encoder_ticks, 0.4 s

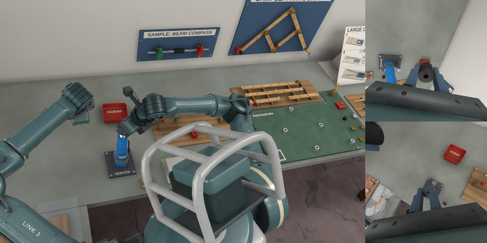R joints 91 28 -74 110 -108 88 56, 479 -28 222, 45 21 -87, 42 -91 0, 16. L joints 116 33 -98 96 -93 71 145, 558 89 283, 53 -16 -83, 82 -16 55, 33. Torso joints 317. Base. Camera -164 316 1112, 49 -45 -74, -52 -84 17
3084,2365,1204,3305,814,3053,2680,16,3365,2420,936,3145,991,2856,3692,33,317,0,0,2048

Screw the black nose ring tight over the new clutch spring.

3084,2365,1204,3305,814,3053,2680,36,3365,2420,936,3145,992,2856,3692,0,317,0,0,2048
